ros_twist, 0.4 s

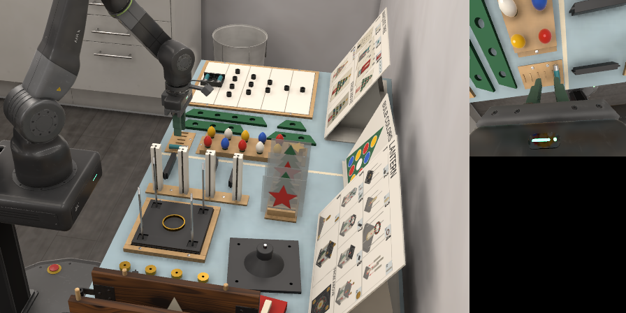R 367 238 60, 0 0 -100, -8 -100 0, 25. Base. Camera 764 -1254 1041, -13 81 -57, 98 17 2

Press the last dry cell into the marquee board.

twist: {linear: {x: -0.001, y: -0.048, z: -0.003}, angular: {x: 0.01, y: 0.00, z: 0.18}}
gripper: {position: 0.025}
cmd_vel: {linear: {x: 0.000, y: 0.000}, angular: {z: 0.000}}
